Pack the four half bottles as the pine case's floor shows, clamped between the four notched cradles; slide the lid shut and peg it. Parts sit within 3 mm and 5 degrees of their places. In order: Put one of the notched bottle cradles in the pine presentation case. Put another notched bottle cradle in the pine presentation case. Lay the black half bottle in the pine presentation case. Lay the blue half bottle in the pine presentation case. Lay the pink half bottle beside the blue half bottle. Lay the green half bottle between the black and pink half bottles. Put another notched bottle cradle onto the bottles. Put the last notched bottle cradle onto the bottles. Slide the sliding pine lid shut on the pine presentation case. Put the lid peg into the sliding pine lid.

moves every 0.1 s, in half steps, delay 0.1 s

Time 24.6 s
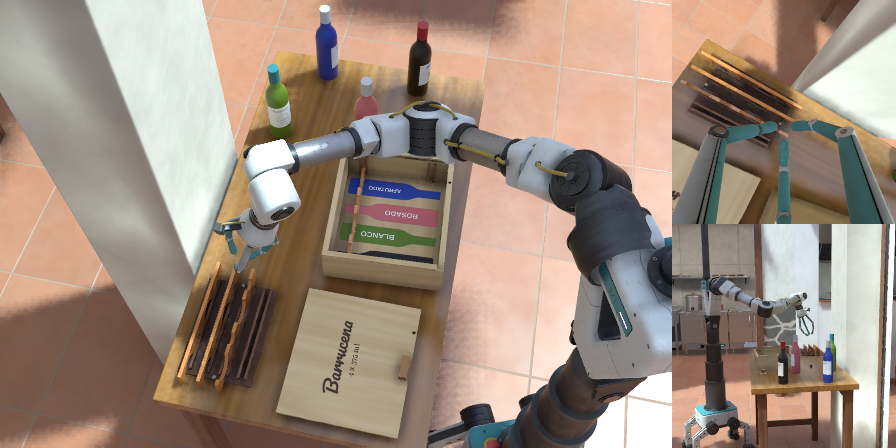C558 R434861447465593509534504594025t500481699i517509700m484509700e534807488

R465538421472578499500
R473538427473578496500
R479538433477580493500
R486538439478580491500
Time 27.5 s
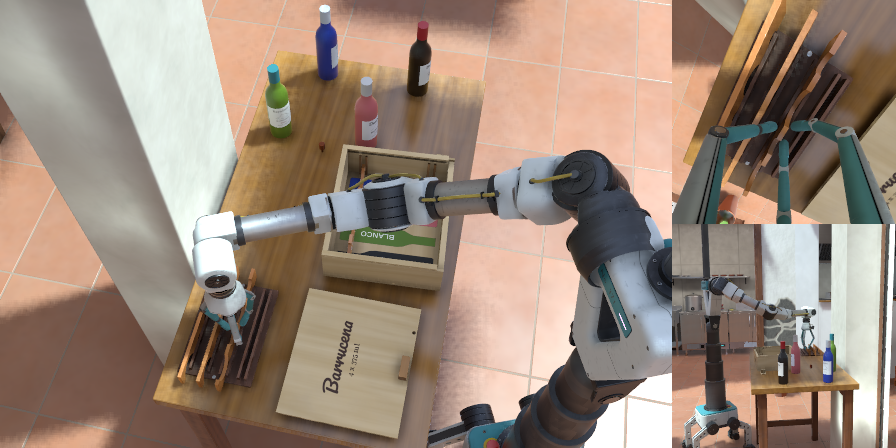C558 R431891423500600499597500477025t500481699i517509700m484509700e517813453

Rt500503500i497499500m503498500
Rt500505500i496498500m505497500
Rt500505500i496497500m505497500
Rt500505500i496497500m505497500
Rt500505500i496497500m505497500
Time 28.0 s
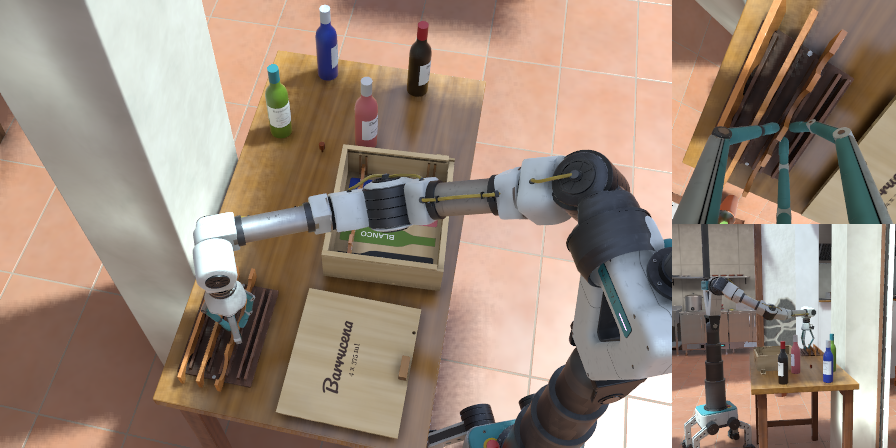C558 R431891423500600499597500477015t500486699i513507700m488506700e517813453

Rt500501500i495498500m505497500
Ri499500500m506496500
Ri501500500m506496499
Rt500509497i491494496m510493495
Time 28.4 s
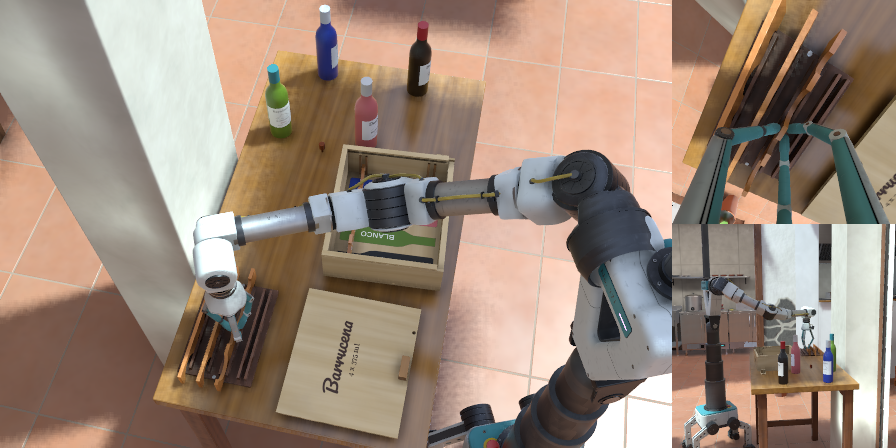C558 R431891423500600499597500477009t500487700i509506700m493505701e517813453

Rt500525490i471483485m528482484
Rt500539480i455474471m542473469
Rt500543477i453472466m546471464
Rt500541479i454472467
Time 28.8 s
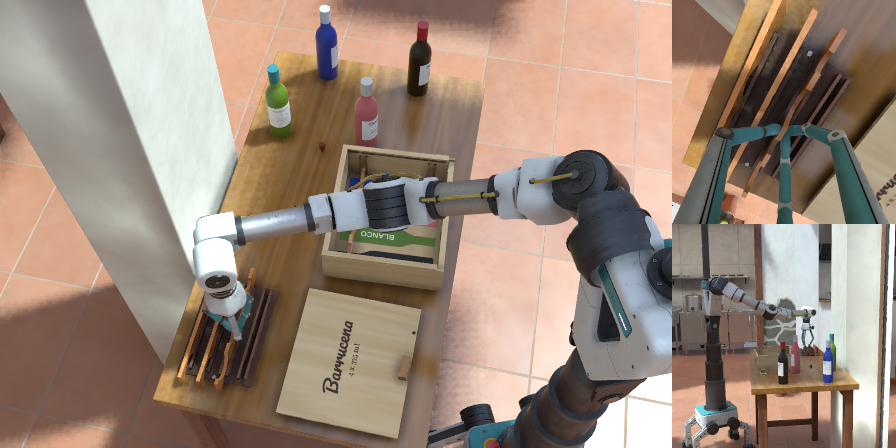C558 R431891423500600499597500477001t500490698i504505698m498505699e517813453

Rt500539480m546470465
hold
hold
R502478499
R504460499503498501500
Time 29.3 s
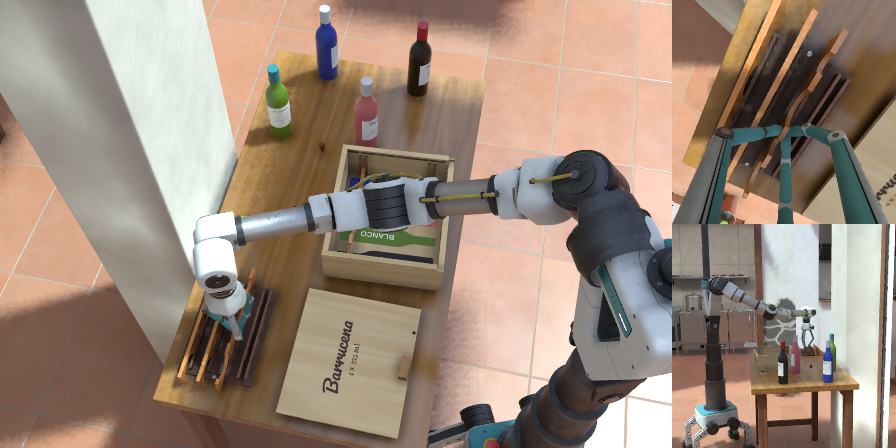C558 R431891423500600499597500477001t500491698i504505698m498505699e517813453

R512440504503492503500
R525434511506484504500
R546440524510470509500
R565450535513458513500e551518586
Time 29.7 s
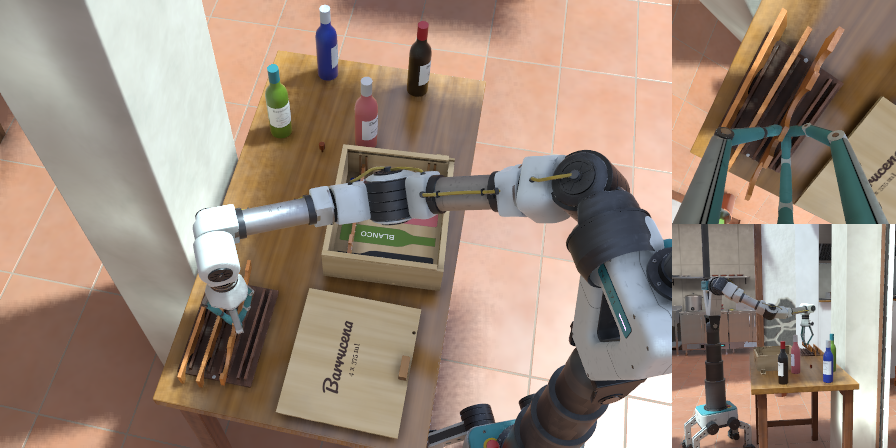C558 R434882425497600502599503485001t500491698i504505698m498505699e519812460

R586456547516446516500e569520608
R602460552518440517500
R615460558518440517500
R625458561518440517500
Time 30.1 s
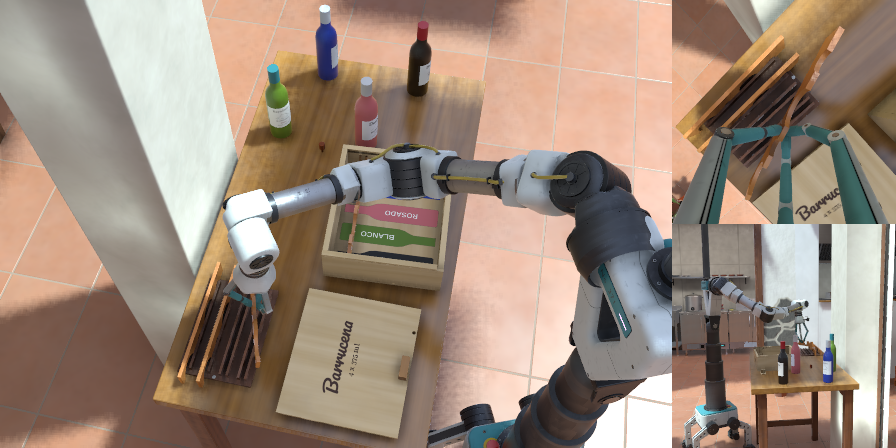C558 R447875434485598509598513517001t500491698i504505698m498505699e531815479

R633454560516446516500
R637450561515452514500
R639448560513460513500
R639448560510468509500
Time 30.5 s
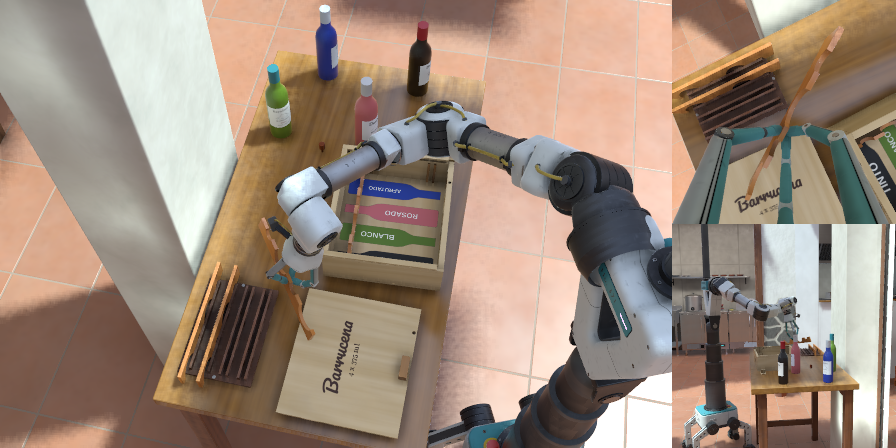C558 R468868445473595512588520544001t500491698i504505698m498505699e548806501

R638450558506478506500
R637450559503486503500
R636454557500496500500
R636456557497506497500
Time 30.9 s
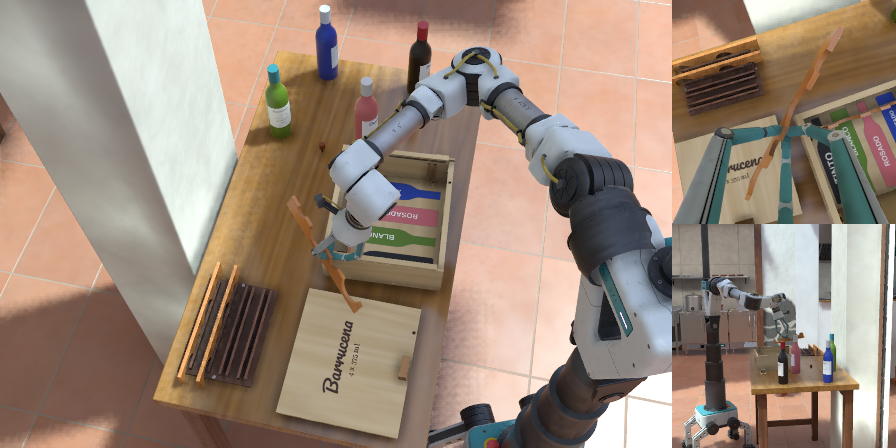C558 R489860456468594512582521553001t500491698i504505698m498505699e566784518

R635462560493516492500
R633468562490524489500
R633478567486534484500
R628488572485540480500
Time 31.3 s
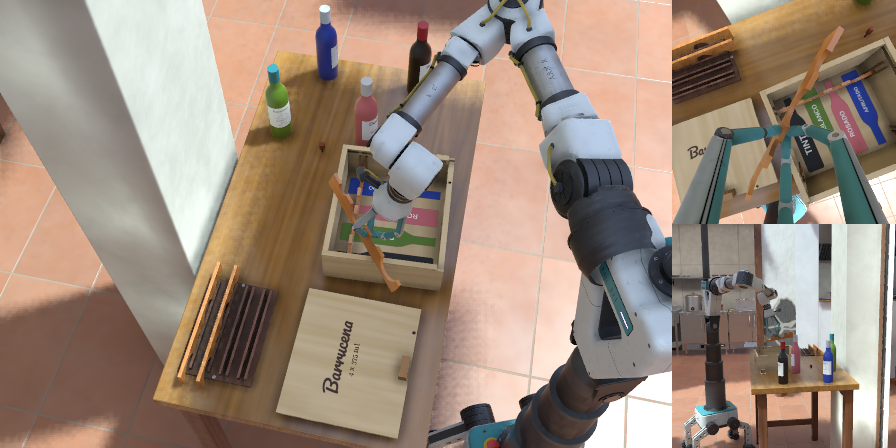C558 R511856466473596511588520543001t500491698i504505698m498505699e579746521

R623502581483548476500
R614516586483550474500
R599530585482550472500
R583538581484546472500
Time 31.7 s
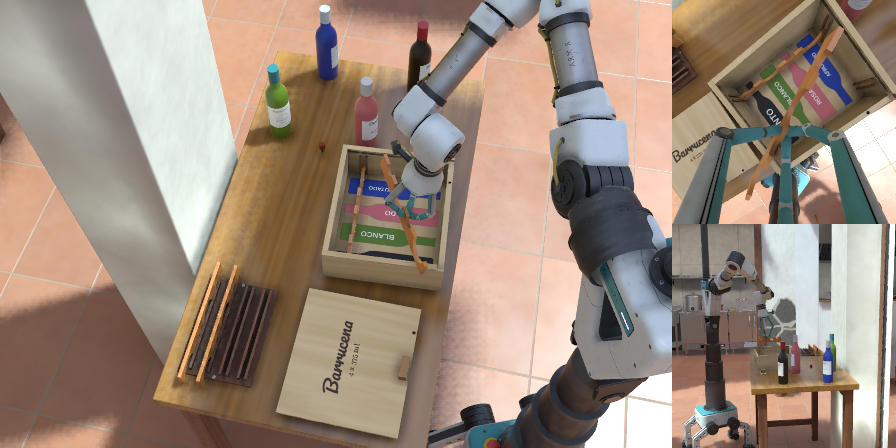C558 R531858479489599506598510517001t500491698i504505698m498505699e590725515

R566540568487536475500
R548534553489526480500
R530522532494516487500
R515510514498508494500
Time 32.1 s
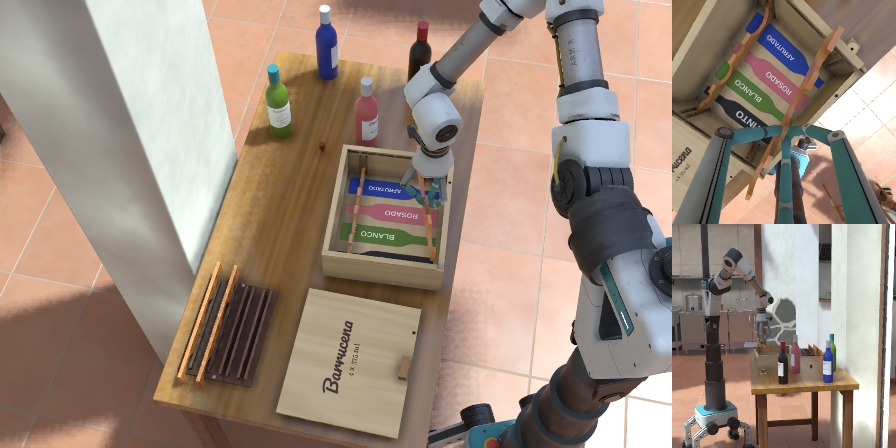C558 R540864489502600500600498499001t500491698i504505698m498505699e592723515

hold
hold
hold
hold
hold
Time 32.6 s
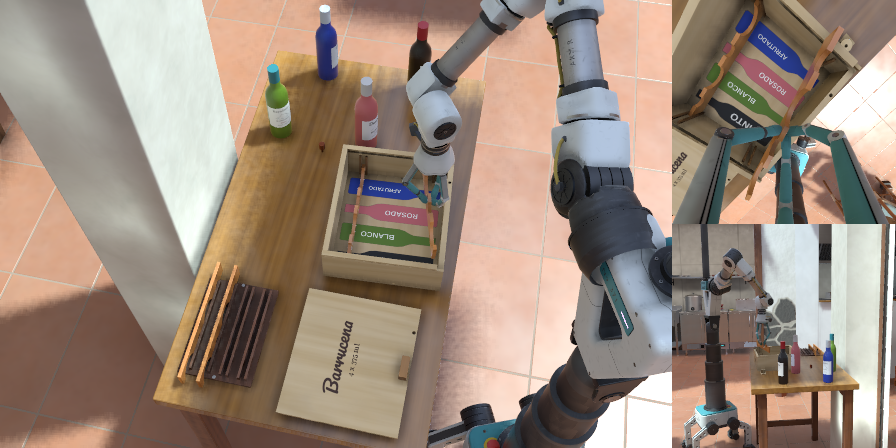C558 R541864489503600500600497498001t500491698i504505698m498505699e591724515

R501498496
hold
R501500496
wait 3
R501504496500504500500
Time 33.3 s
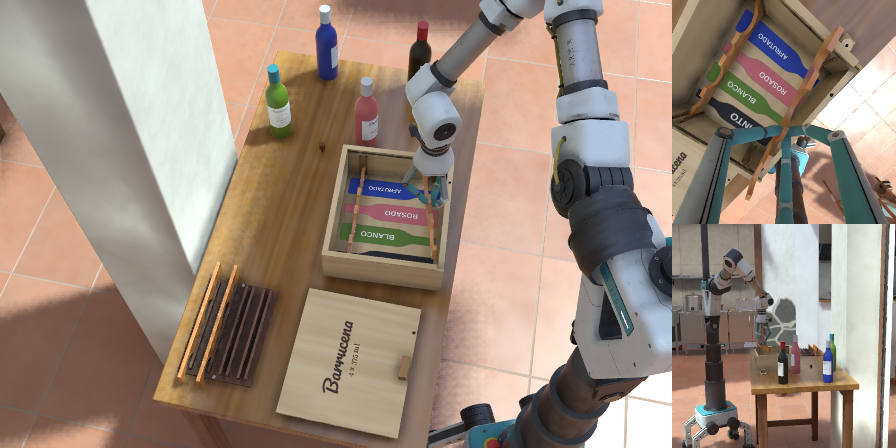C558 R541865489503600500600497498001t500491698i504505698m498505699e591724515

R501510496501506497500
R499516496501510497500
R499518496501512497500
R499516496501516497500
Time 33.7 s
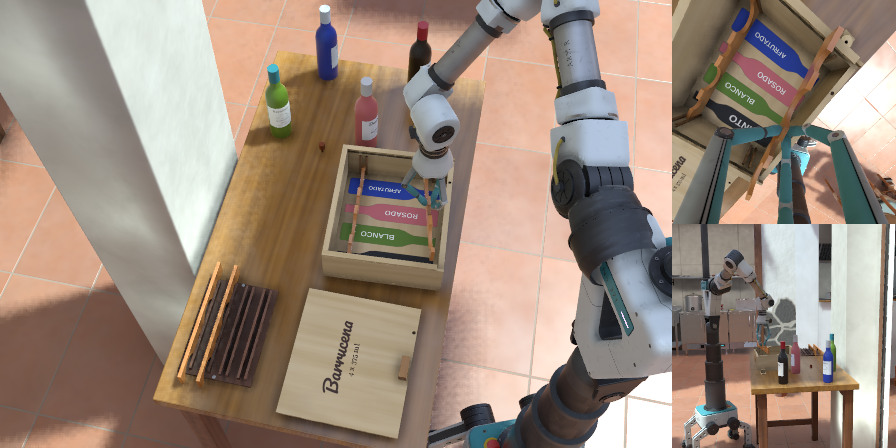C558 R541867489504600500600496493001t500491698i504505698m498505699e589726516

R499514496501518497500
R499510498502520499500
R501508497500518500500
R501510497500514500500
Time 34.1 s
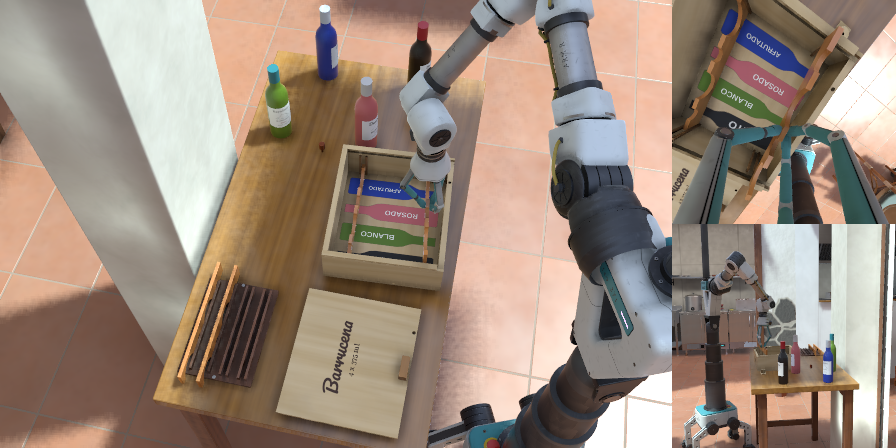C558 R541869489505600500598495483001t500491698i504505698m498505699e587728516

R501512497
R501516497
R501518497
R503518497
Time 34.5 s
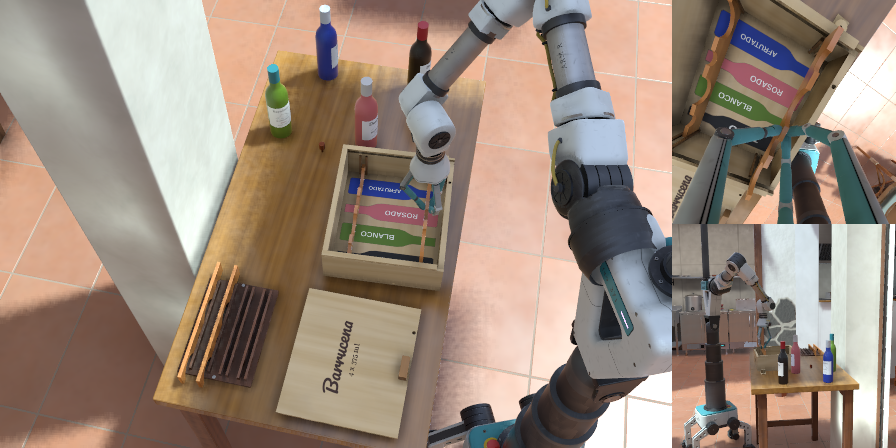C558 R540872489505600500598495479001t500491698i504505698m498505699e586731517

R503514497
hold
R501504497
R501500497
